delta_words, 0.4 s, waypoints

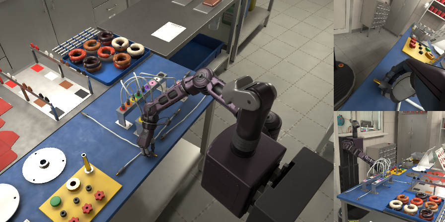R -68 1064 742, 20 97 -13, -55 0 -83, 10, tips 12 27 104, 21 49 105, 6 50 104, -8 34 50, -18 33 45. Base. Camera 1077, 0 73 68, 100 0 0

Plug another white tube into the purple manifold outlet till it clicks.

R right 2 up 14 away 1 tipaway 0 close 10t503523490i497488495m499490496r499501498l500501499 B500500500
